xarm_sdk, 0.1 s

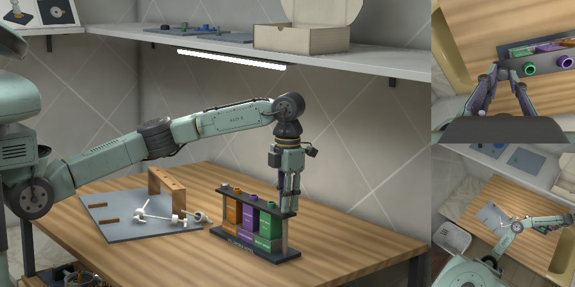R 771 -334 155, 0 0 -100, 17 98 0, 24. Base. Camera -290 -1495 704, 57 78 -24, 81 -59 0
arm.set_servo_cartesian([770.6, -334.4, 154.8, 179.9, 0.0, 169.9])
arm.set_gripper_position(168)
base.move(0.0, 0.0, 0.0)

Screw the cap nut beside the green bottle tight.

arm.set_servo_cartesian([770.4, -334.5, 154.0, 179.9, -0.1, 143.4])
arm.set_gripper_position(102)
